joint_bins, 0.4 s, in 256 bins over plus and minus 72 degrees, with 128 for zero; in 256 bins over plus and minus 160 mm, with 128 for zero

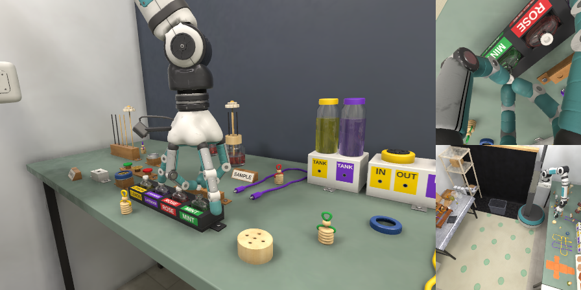R joints 56 45 105 2 30 -47, 355 -410 69, 0 1 -100, 99 -17 0, 7, tips 0 -11 132, 94 -30 142, 7 10 132, -7 9 133, -94 -31 143. Torso joints 764. Base. Camera 50 -743 249, 72 66 -21, 66 -75 -5

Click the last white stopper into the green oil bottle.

128 130 127 128 127 128 0 128 128 128 128 128 128 128 128 128 128 128 128 128 128 128 128 128 128 128
